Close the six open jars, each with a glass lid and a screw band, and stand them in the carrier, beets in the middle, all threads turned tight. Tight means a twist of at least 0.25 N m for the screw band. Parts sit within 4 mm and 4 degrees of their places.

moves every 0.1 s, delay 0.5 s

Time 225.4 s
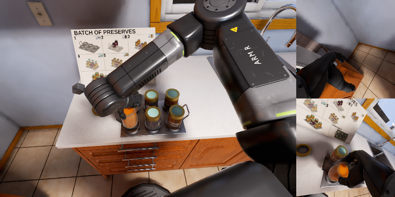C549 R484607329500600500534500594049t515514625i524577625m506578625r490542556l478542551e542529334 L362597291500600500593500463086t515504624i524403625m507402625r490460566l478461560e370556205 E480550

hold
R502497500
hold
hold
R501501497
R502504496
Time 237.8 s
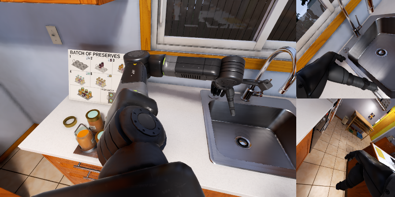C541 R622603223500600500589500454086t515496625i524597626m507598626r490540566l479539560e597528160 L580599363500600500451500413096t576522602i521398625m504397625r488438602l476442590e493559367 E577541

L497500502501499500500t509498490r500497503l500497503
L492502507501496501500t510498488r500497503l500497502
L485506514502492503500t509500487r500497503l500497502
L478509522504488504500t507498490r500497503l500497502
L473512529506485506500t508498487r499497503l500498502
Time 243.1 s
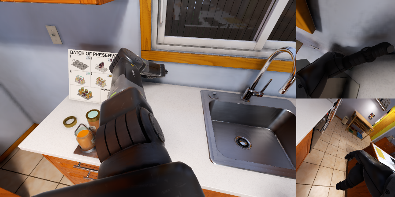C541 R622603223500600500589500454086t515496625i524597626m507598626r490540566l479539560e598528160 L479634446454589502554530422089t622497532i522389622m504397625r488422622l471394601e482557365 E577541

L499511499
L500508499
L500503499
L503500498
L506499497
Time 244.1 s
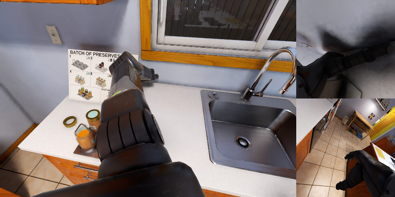C541 R622603223500600500589500454086t515496625i524597626m507598626r490540566l479539560e598528160 L471643447455589501554528421089t622497532i522389622m504397625r488422622l471394601e483562365 E577541

L531499490
L533499489m500501500
L534499488500502500500e511505501
L533499486500506500500
L532499483500509500500
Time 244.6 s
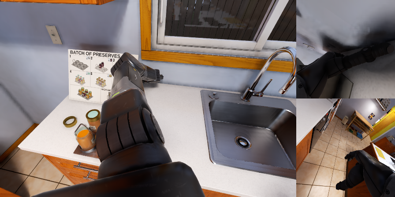C541 R622603223500600500589500454086t515496625i524597626m507598626r490540566l479539560e598528160 L481643445455589501554528421089t622497532i522388622m504397625r488422622l471394601e484563365 E577541

L528499480500511500500
L528498479500512500500
L526498477500512500500
L525499476500512500500
L521499476500511500500
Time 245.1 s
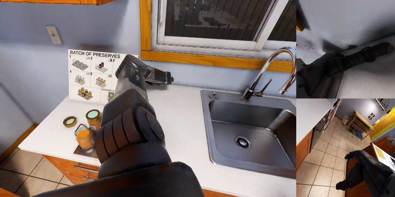C541 R622603223500600500589500454086t515496625i524597626m507598626r490540566l479539560e598528160 L495643440455589503550528418089t622497532i522388622m504397625r488422622l471394601e487564365 E577541

L518499477500510500500
L514499479499509500500
L511499483499507500500
L507499488500505500500
L505498493
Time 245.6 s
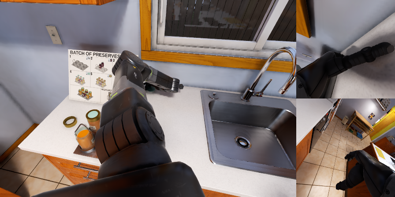C541 R622603223500600500589500454086t515496625i524597626m507598626r490540566l479539560e598528160 L510643429456589513531529409089t622497532i522388622m504398625r488422622l471394601e484560366 E577541

L501493498500501500500i499500500
L498487502499501499500
L497482503497502495500
L497480504495504491500i501500500
L499480504494505488500i501500500
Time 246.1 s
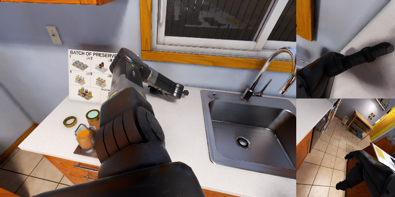C541 R622603223500600500589500454086t515496625i524597626m507598626r490540566l479539560e598528160 L515643422458589518521529407089t622497532i522388622m504398625r488422622l471394601e483558366 E577541

L499480506493506488500
L500482508493506488500
L501484509493506488500
L501487509494505487500e486486494
L501488508494505487500
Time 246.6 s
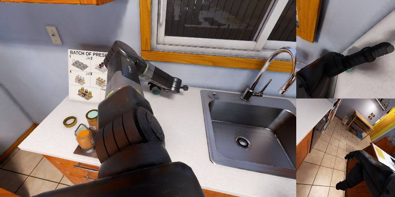C541 R622603223500600500589500454086t515496625i524597626m507598626r490540566l479539560e598528160 L515636424468594515519521404089t622497532i522388622m504398625r488422622l471394601e477549365 E577541

L500491506493505488500
L499494504494506489500
L500496502496504492500
hold
hold
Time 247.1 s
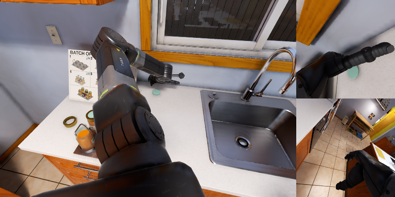C541 R622603223500600500589500454086t515496625i524597626m507598626r490540566l479539560e598528160 L516630428489599506512507401088t622497532i522390622m504398625r488422622l471394601e470540362 E577541

hold
hold
hold
hold
hold
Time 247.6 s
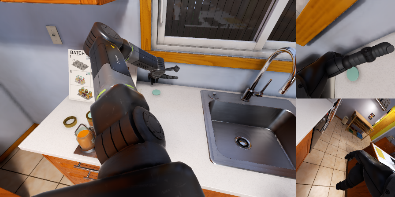C541 R622603223500600500589500454086t515496625i524597626m507598626r490540566l479539560e598528160 L516628429500600500507500400088t622497532i522390622m504398625r488422622l471394601e468537360 E577541

hold
Lt489513532i502504502m503496500r501534475l504535508
Lt468520560r502537448l508563490
Lt440518573r500528450l508562461
Lt414505559m500499500r501505471l505533455
Lt427496533r501501491
Ll503498490
Ll501499496
Lt492498501l501499497
hold
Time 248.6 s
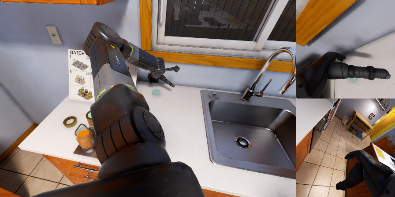C541 R622603223500600500589500454086t515496625i524597626m507598626r490540566l479539560e598528160 L516628429500600500507500400096t579519602i524395625m507394625r489459571l473462579e468537360 E577541

L500502499t496498500i500501500
L499508498500501500500t499491503i500506502m500505501r500499499l501500499
L499513498t499496501i500502500m500502500r500499500l501500500
L499513499501502501500t500494502i500499500
L500509499t500490502i500501500m500503500r500500498l500499498
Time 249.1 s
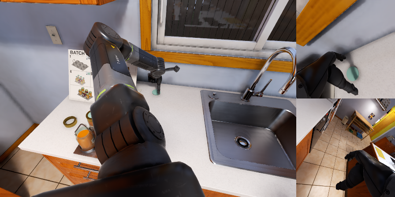C541 R622603223500600500589500454086t515496625i524597626m507598626r490540566l479539560e598528160 L516628429500600500507500400096t517513623i524395625m506394625r490460566l478461560e468537360 E577541

L500504499t500499500i500496499m500501500r500501500l499500500
Lt500505499i500498499r500500501l500500501
hold
hold
L500504499499500499500t500494500i500504500m500505500
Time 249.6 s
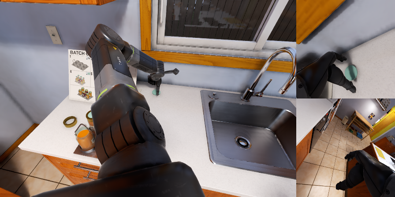C541 R622603223500600500589500454086t515496625i524597626m507598626r490540566l479539560e598528160 L516633429500600500505500400092t515506625i523400626m506396626r490460566l479461559e469539361 E577541

L500510499t500488500i500510500m500510500
L500513498t500488500i500512500m500511500
L499510499t500490500i500511500m500511500
Lt500489500i500512500m500512500
L500501499t500488500i500512500m500512500
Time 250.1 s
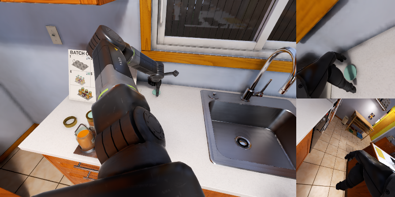C541 R622603223500600500589500454086t515496625i524597626m507598626r490540566l479539560e598528160 L516634429499600501505501400095t515508624i523398625m506398626r490460566l479461560e470539361 E577541

Lt500490500i500511500m500512500
Lt500491500i500505500m500511500
Lt501491499i500505499m500503499r500500498l500500499
L500499498t502477495i499511498m500507497r500500497l500500497
L500493498t503466491i498517497m500512496l501500497
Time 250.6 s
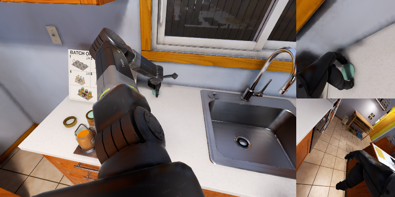C541 R622603223500600500589500454086t515496625i524597626m507598626r490540566l479539560e598528160 L516639429500600500505500400059t515490625i523417626m506415626r490460566l479461560e471541362 E577541

L502485497m500513496r500500497
L508478491500502500500t502466491i498522496m500517496r500500497l501499497
L516477482500504500500
L525478471500507500500r500500497l500500498
L533479464500508500500i498520496r500500497l500500498
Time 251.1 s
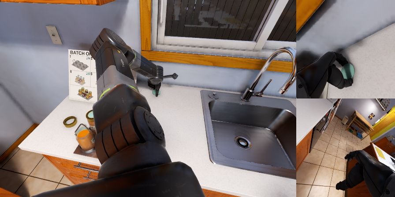C541 R622603223500600500589500454086t515496625i524597626m507598626r490540566l479539560e598528160 L516639429500600500505500400049t515485624i524421625m506421625r490460564l478461558e471541362 E577541

L537481460500509500500
L538483460500509500500t504466490r500499497l500499498
L537484459500509500500
L538485459500510500500
L538485459500510499500i497520496r500499499l500499499
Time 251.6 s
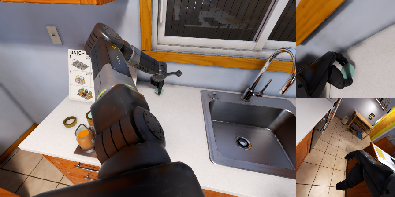C541 R623603223500600500589500454086t515496625i524597626m507598626r490540566l479539560e598528160 L522631423500600500500500400048t515484625i524422625m506422625r490460561l479460555e468537360 E577541

L538485459499510499500
L538485458499509500500
L538485458500509500500r499499499l500500499
L538485458500509500500
L538485459500510500500
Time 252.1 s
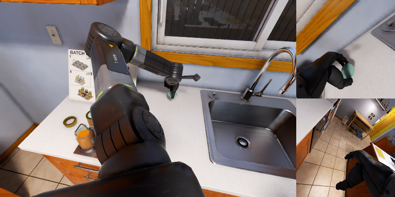C541 R622603223500600500589500454086t515496625i524597626m507598626r490540566l479539560e598528160 L542622402500600500483500401048t515484624i525422625m506422625r490459557l478459552e469538361 E577541

L538485459500510500500
L537485458500510500500
L537485458500509500500
L537485458500509500500
L538485459500509500500
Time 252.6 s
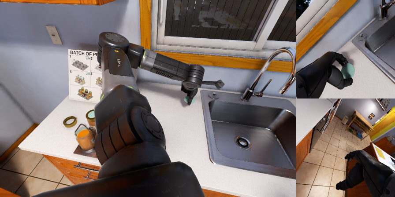C541 R622603223500600500589500454086t515496625i524597626m507598626r490540566l479539560e598528160 L561615382500600500468500405048t516484624i524422625m506422625r490458556l478458551e477548365 E577541

L537485460500509500500e545524497
L533487463500509500500
L528488468500509499500
L520491476500507499500
L513493484500505500500
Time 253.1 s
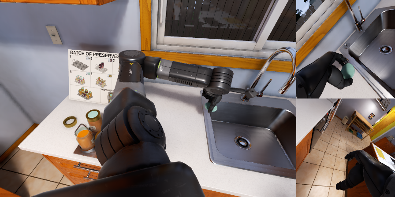C541 R622603223500600500589500454086t515496625i524597626m507598626r490540566l479539560e598528160 L579608362500600500453500412048t516484624i524422625m506422625r490458556l478458551e495564366 E577541

L506496491
hold
hold
hold
hold
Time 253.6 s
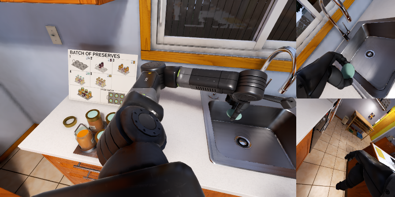C541 R622603223500600500589500454086t515496625i524597626m507598626r490540566l479539560e597528161 L593603347500600500441500419048t516484624i524422625m506422625r490458556l478458551e510570364 E577541

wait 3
L498498499 E494501
E477502
E450505
E419507
E389510
E363512
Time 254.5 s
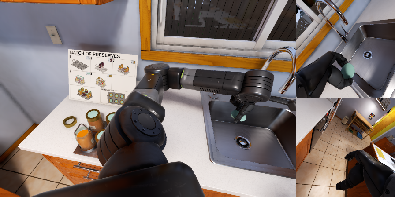C541 R622603223500600500589500454086t515496625i524597626m507598626r490540566l479539560e597528160 L595602346500600500440500420048t516484624i524422625m506422625r490458556l478458551e512570364 E577541

E344514
E333514
E328515
E333514
E345514
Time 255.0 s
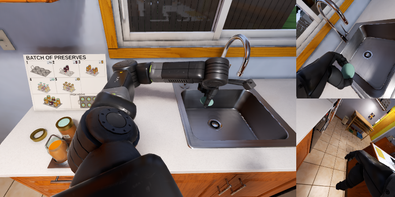C543 R617602265500600500599500487086t515496625i524597626m507598626r490540566l479539560e615527197 L550602370500600500471500404048t516484624i524422625m506422625r490458556l478458551e465569359 E557543

E366512
E393509
E424506
hold
hold
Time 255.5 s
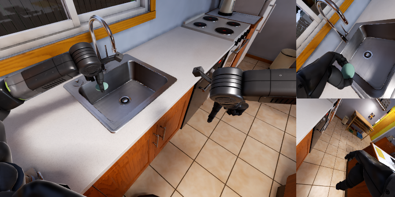C547 R552601340500600500574500567086t515496625i524597626m507598626r490540566l479539560e602526294 L428600357500600500553500415048t516484624i524422625m506422625r490458556l478458551e381568286 E508547

hold
hold
hold
hold
hold
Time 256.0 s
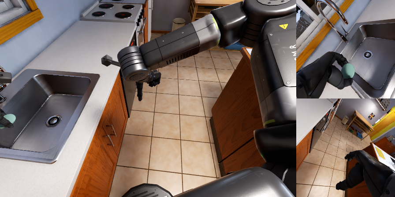C549 R498600351500600500537500593086t515496625i524597626m507598626r490540566l479539560e563525332 L379599311500600500586500448048t516484624i524422625m506422625r490458556l478458551e370567226 E481550

B500500501
B498502508
B494505520
B489508533
B486511545
B482513556
L500499498 B480515566
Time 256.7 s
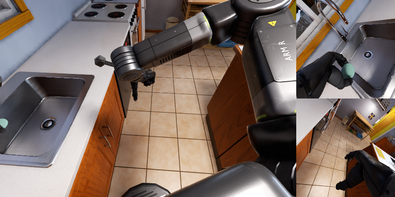C549 R495600351500600500534500594086t515496625i524597626m507598626r490540566l479539560e561525333 L378599308500600500587500450048t516484624i524422625m506422625r490458556l478458551e370567223 E480550

Lt504466491i497521496m500515497r500499500 B477516572
B476517576
B474518581
B474518582
Lt502467491i498520496m500514496 B475517580
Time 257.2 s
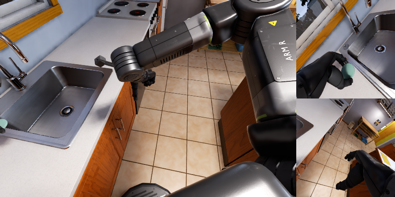C549 R496600350500600500534500594086t515496625i524597626m507598626r490540566l479539560e564525333 L378599307500600500587500450048t516484624i524421625m506422625r490458556l478458551e370567227 E480550

B476516575
B478515570
B480514563
Lt501468492 B484512553
B487510544
